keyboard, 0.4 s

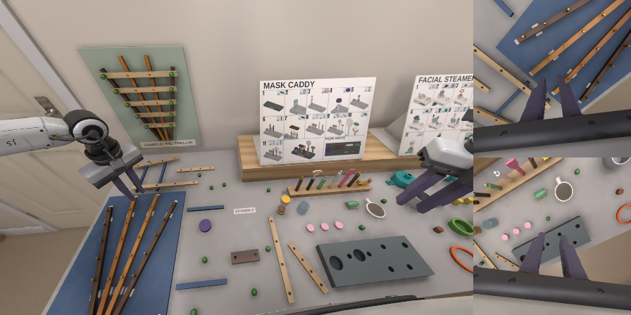R 430 351 195, 0 100 1, 86 0 -51, 30. L -334 453 287, -3 100 -1, -51 -3 -86, 23. Base. Head -7 45. Camera 548, 0 71 71, 100 0 0

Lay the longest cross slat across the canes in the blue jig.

L> d70 f8 w67 i1 q28 j1
